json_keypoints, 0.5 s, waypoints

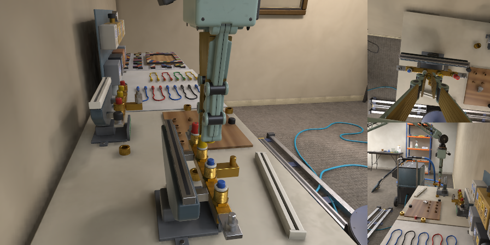R 1007 258 200, 0 -1 -100, -1 -100 1, 15. Base. Camera 1117 659 379, -15 -91 -39, -99 16 1
{"arm": {"points": [1007.2, 259.1, 319.6, 1007.0, 275.5, 199.4, 1006.5, 240.0, 199.8]}, "base": [0.0, 0.0, 0.000]}

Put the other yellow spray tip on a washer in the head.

{"arm": {"points": [1008.1, 274.2, 299.0, 1008.0, 290.7, 179.0, 1007.9, 257.8, 179.0]}, "base": [0.0, -0.2, 0.000]}
